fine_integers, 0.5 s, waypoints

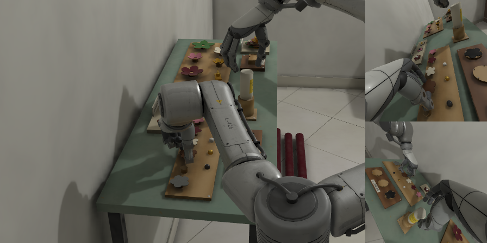R 496 -197 154, 0 0 -100, 92 39 0, 50, tips 13 18 134, 25 84 136, 6 84 135, -11 85 131. L 632 29 20, -10 -5 -99, -43 90 0, 15, tips 16 -29 122, 18 -73 123, 7 -47 80, -11 -43 71. Camera 488 929 645, 14 -85 -51, -99 -13 -5
49627,-19664,15420,17372,26134,18,4974,1318,1784,13431,2473,8359,13578,640,8397,13520,-1124,8454,13137,63216,2879,2033,6650,-29620,436,1467,1614,-2899,12205,1752,-7290,12334,674,-4684,7973,-1113,-4344,7100

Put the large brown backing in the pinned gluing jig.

49637,-19673,15413,17373,26134,15,5015,1272,1759,13429,2470,8379,13580,642,8344,13488,-1128,8435,13135,60783,3912,4541,7455,-29804,227,984,1636,-3206,12163,1877,-6935,12304,677,-4690,7358,-1113,-4348,6568
